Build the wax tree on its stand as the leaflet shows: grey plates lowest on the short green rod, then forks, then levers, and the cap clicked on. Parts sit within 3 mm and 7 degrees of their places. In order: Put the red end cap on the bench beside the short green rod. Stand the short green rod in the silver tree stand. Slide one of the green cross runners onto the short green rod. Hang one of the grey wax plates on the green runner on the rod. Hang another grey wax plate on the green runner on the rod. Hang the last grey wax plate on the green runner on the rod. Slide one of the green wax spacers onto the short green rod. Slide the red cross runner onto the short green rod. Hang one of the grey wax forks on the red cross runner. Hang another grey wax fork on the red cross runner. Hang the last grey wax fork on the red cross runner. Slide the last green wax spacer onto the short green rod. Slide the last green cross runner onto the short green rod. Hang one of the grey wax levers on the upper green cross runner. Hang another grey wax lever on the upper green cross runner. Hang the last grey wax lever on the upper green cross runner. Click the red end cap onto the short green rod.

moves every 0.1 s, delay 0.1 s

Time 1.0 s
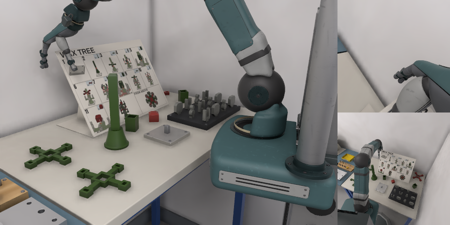C520 R412551496500600501407500536096t515488623i521606624m504606625e521479456

hold
R500497500
R500490500e500491500
R500482500e500482500
R500476500e500477500
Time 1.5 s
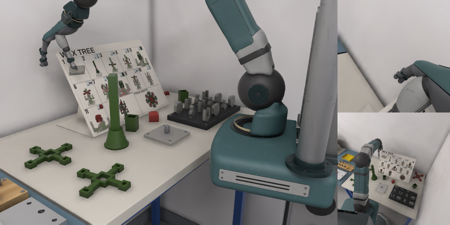C520 R412548496500600501407500536096t515488623i521606624m504606625e521478456

R500475500e501478500
R500477500e500479500
R500483500e499479500
R500492501e499486501
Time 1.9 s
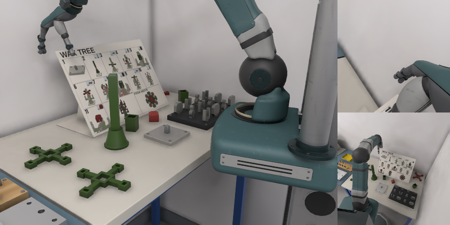C520 R412538496500600501407500536096t515488623i521606624m504606625e521469456

hold
hold
hold
hold
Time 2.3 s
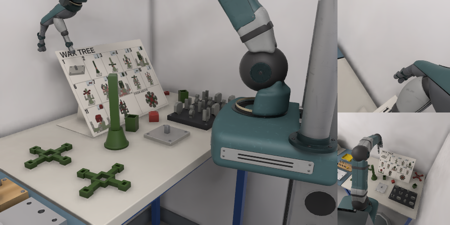C520 R412537496500600501407500536096t515488623i521606624m504606625e520465457

R499499492500499500500
R497500481500497500500
R495500464500493500500
R493499449500490500500
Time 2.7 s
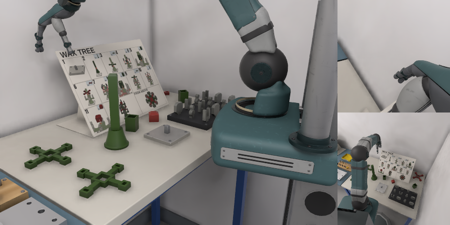C520 R411537489500600501405500532096t515488623i521606624m504606625e521465454

R494499437500489500500
R496500431500488500500
R499500428500487500500
R502500427500487500500
